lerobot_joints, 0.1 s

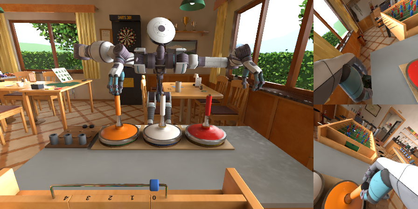R joints 137 64 -103 125 -119 80 -101, 682 -269 318, 0 -1 -100, 97 -25 1, 32, tips 21 32 153, 30 83 155, 6 85 155. L joints 147 95 -106 118 67 -74 45, 603 571 334, -1 1 -100, -94 -34 0, 50, tips 22 -23 153, 30 -93 155, 6 -94 154. Torso joints 404. Base. Camera 1563 -43 505, -96 1 -29, 1 100 1
{"right_j1.pos": 137.2, "right_j2.pos": 63.6, "right_j3.pos": -102.9, "right_j4.pos": 124.9, "right_j5.pos": -118.7, "right_j6.pos": 79.5, "right_j7.pos": -101.1, "right_grip.pos": 27, "right_thumb_x.pos": 21.3, "right_thumb_y.pos": 32.3, "right_thumb_z.pos": 153.2, "right_index_x.pos": 30.1, "right_index_y.pos": 83.4, "right_index_z.pos": 154.7, "right_middle_x.pos": 5.8, "right_middle_y.pos": 85.3, "right_middle_z.pos": 155.0, "left_j1.pos": 146.7, "left_j2.pos": 94.8, "left_j3.pos": -106.0, "left_j4.pos": 118.1, "left_j5.pos": 67.2, "left_j6.pos": -74.4, "left_j7.pos": 44.8, "left_grip.pos": 42, "left_thumb_x.pos": 21.7, "left_thumb_y.pos": -22.9, "left_thumb_z.pos": 152.9, "left_index_x.pos": 30.0, "left_index_y.pos": -93.5, "left_index_z.pos": 154.6, "left_middle_x.pos": 5.8, "left_middle_y.pos": -93.7, "left_middle_z.pos": 154.5, "t1.pos": 403.8, "forward.pos": 0.0, "left.pos": 0.0, "turn_left.pos": 0.0}

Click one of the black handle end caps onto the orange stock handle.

{"right_j1.pos": 138.0, "right_j2.pos": 63.5, "right_j3.pos": -102.1, "right_j4.pos": 124.7, "right_j5.pos": -117.5, "right_j6.pos": 80.3, "right_j7.pos": -101.8, "right_grip.pos": 24, "right_thumb_x.pos": 21.3, "right_thumb_y.pos": 37.3, "right_thumb_z.pos": 153.2, "right_index_x.pos": 30.1, "right_index_y.pos": 78.4, "right_index_z.pos": 154.7, "right_middle_x.pos": 5.8, "right_middle_y.pos": 84.3, "right_middle_z.pos": 154.0, "left_j1.pos": 146.7, "left_j2.pos": 94.9, "left_j3.pos": -106.0, "left_j4.pos": 118.1, "left_j5.pos": 67.2, "left_j6.pos": -74.4, "left_j7.pos": 44.8, "left_grip.pos": 43, "left_thumb_x.pos": 21.7, "left_thumb_y.pos": -23.1, "left_thumb_z.pos": 152.9, "left_index_x.pos": 30.0, "left_index_y.pos": -93.8, "left_index_z.pos": 154.6, "left_middle_x.pos": 6.2, "left_middle_y.pos": -93.3, "left_middle_z.pos": 154.4, "t1.pos": 403.8, "forward.pos": 0.1, "left.pos": 0.0, "turn_left.pos": 0.0}
